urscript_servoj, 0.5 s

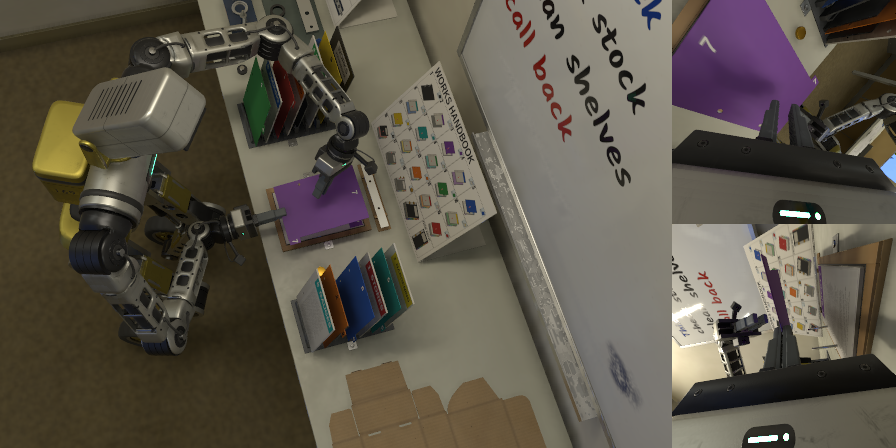R joints 25 23 -94 101 -77 -65 18, 375 42 95, 90 42 9, 7 6 -100, 0. L joints 76 35 -81 81 109 -80 11, 463 90 164, -25 -47 -85, -45 -72 53, 15. Torso joints 397. Base. Camera 501 -643 1916, 1 35 -94, 99 15 6
servoj([0.4429, 0.4094, -1.6344, 1.7687, -1.3491, -1.1357, 0.3067]) # right
rq_move(254) # right
servoj([1.3192, 0.6157, -1.4114, 1.4182, 1.9060, -1.3947, 0.1871]) # left
rq_move(220) # left
set_torso([0.397])
set_base([0.000, 0.000, 0.0000])

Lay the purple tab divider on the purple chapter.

servoj([0.4369, 0.4163, -1.6024, 1.8130, -1.1788, -1.0986, 0.1702]) # right
servoj([1.3042, 0.5463, -1.4412, 1.3490, 1.8671, -1.4004, 0.1977]) # left
set_base([0.000, 0.000, 0.0001])
